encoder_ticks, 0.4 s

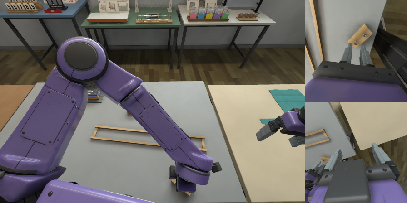R joints 149 89 44 126 -38 -125 81, 380 -360 1019, 0 0 -100, 0 -100 0, 94. L joints 115 -4 69 123 83 69 16, 224 -66 891, 0 1 -100, -99 -12 0, 26. Torso joints 740. Base. Camera 124 14 1450, 61 12 -79, 19 -98 0
3746,3066,2545,3484,1613,630,2968,94,3362,2007,2835,3443,2992,2834,2229,26,740,0,0,2048

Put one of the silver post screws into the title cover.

3746,3066,2545,3484,1613,631,2968,94,3355,2001,2830,3440,2986,2828,2236,26,740,0,0,2048
